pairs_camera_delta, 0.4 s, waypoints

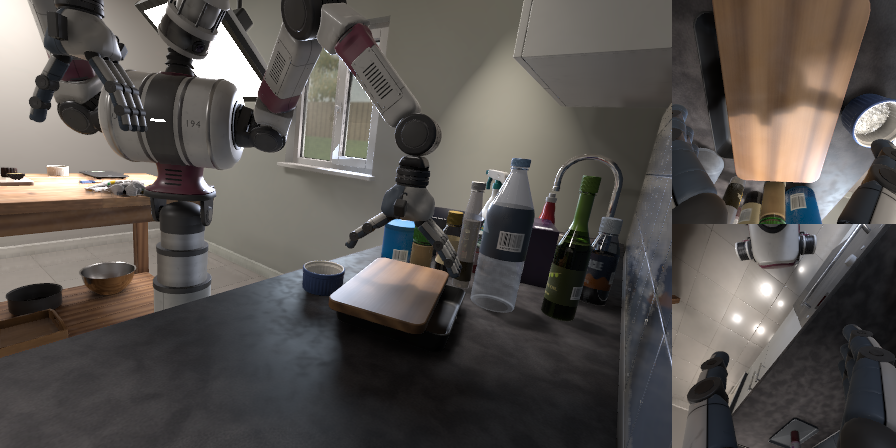R -394 -170 559, -10 97 22, 100 9 2, 126, tips 0 -75 145, 23 74 147, 0 74 147, -23 74 147. L 120 71 671, -11 97 22, -90 -19 39, 126, tips 0 102 125, 23 -101 129, 0 -101 129, -23 -101 129. Camera 304, 10 -97 -22

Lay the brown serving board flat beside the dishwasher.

R: position x=+0 y=+0 z=+0 | L: position x=+0 y=+5 z=+1 thumb thumb_x=+0 thumb_y=+1 thumb_z=-1 index index_x=+0 index_y=-1 index_z=-1 middle middle_x=+0 middle_y=-1 middle_z=-1 ring ring_x=+0 ring_y=-1 ring_z=-1
